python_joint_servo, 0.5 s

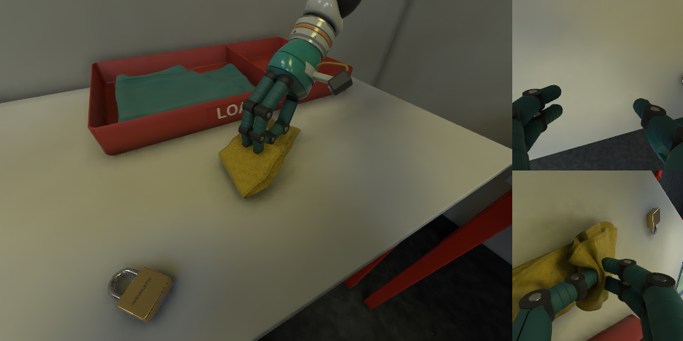R joints 69 80 -92 105 139 -43 -94, 366 -222 849, -9 67 -73, -10 73 68, 2, tips 0 -8 143, 12 11 146, -12 11 146. L joints 60 64 -38 118 82 -97 119, 425 219 987, 15 -10 -98, -52 -85 1, 78, tips 0 48 146, 12 -47 147, -12 -47 147. Torso joints 487. Base. Head -40 45. Camera 170 -52 1046, 54 -46 -71, -64 -77 0
right.servo_j([1.203, 1.397, -1.611, 1.825, 2.427, -0.757, -1.644])
right.gripper.move(0.002)
right.move_thumb(0.000, -0.008, 0.143)
right.move_index(0.012, 0.011, 0.146)
right.move_middle(-0.012, 0.011, 0.146)
left.servo_j([1.046, 1.117, -0.661, 2.057, 1.427, -1.694, 2.084])
left.gripper.move(0.078)
left.move_thumb(0.000, 0.048, 0.146)
left.move_index(0.012, -0.047, 0.147)
left.move_middle(-0.012, -0.047, 0.147)
torso.move(0.487)
base.move(0.000, 0.000, 0.000)
head.move(-0.699, 0.786)

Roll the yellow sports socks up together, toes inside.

right.servo_j([1.233, 1.364, -1.658, 1.843, 2.401, -0.703, -1.606])
right.gripper.move(0.000)
right.move_thumb(0.000, 0.002, 0.138)
right.move_index(0.012, 0.001, 0.142)
right.move_middle(-0.012, -0.001, 0.141)
